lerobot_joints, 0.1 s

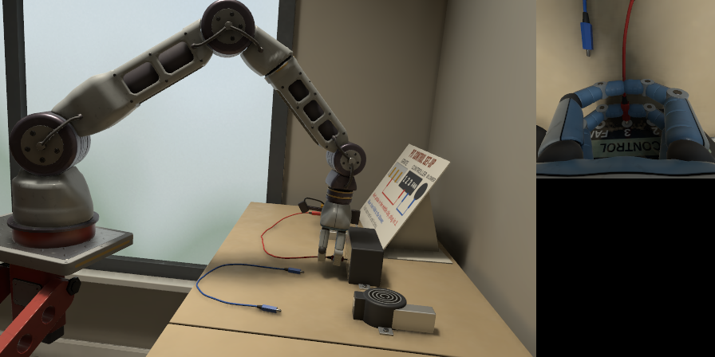R joints 63 49 90 1 45 -73, 540 -542 21, -2 6 -100, 99 15 -1, 0, tips 18 -7 129, 18 4 129, -18 10 127, -18 -10 128. Torso joints 449. Base. Camera -463 -705 403, 93 30 -19, 32 -95 6
{"j1.pos": 63.3, "j2.pos": 48.8, "j3.pos": 89.7, "j4.pos": 1.0, "j5.pos": 45.2, "j6.pos": -72.6, "grip.pos": 0, "thumb_x.pos": 17.5, "thumb_y.pos": -6.6, "thumb_z.pos": 129.2, "index_x.pos": 18.4, "index_y.pos": 4.1, "index_z.pos": 129.3, "middle_x.pos": -18.4, "middle_y.pos": 9.6, "middle_z.pos": 127.2, "ring_x.pos": -18.4, "ring_y.pos": -10.3, "ring_z.pos": 128.2, "t1.pos": 448.5, "forward.pos": 0.0, "left.pos": 0.0, "turn_left.pos": 0.0}

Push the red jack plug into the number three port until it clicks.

{"j1.pos": 63.5, "j2.pos": 49.7, "j3.pos": 87.7, "j4.pos": 0.9, "j5.pos": 46.2, "j6.pos": -72.7, "grip.pos": 0, "thumb_x.pos": 18.0, "thumb_y.pos": 14.5, "thumb_z.pos": 111.4, "index_x.pos": 18.4, "index_y.pos": -27.4, "index_z.pos": 99.4, "middle_x.pos": -18.4, "middle_y.pos": -20.1, "middle_z.pos": 104.2, "ring_x.pos": -18.4, "ring_y.pos": 20.6, "ring_z.pos": 102.5, "t1.pos": 448.5, "forward.pos": 0.0, "left.pos": 0.0, "turn_left.pos": 0.0}
